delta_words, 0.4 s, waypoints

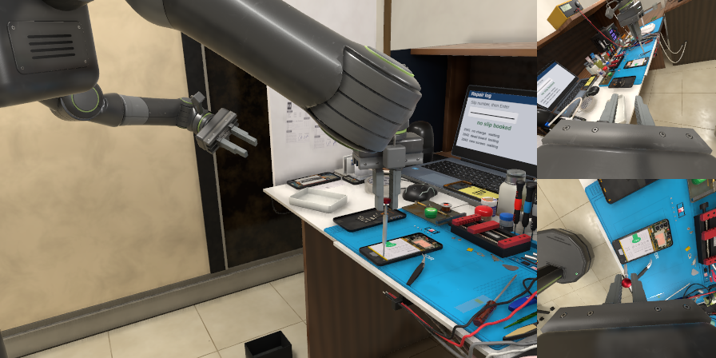R 194 302 736, 0 100 0, 100 0 9, 15. L -69 259 1047, 79 37 -49, -61 53 -59, 30. Camera 428, -2 31 95, 100 7 0

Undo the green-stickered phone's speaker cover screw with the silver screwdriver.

R down 2 cw 10 close 15 L right 0 tipaway 0
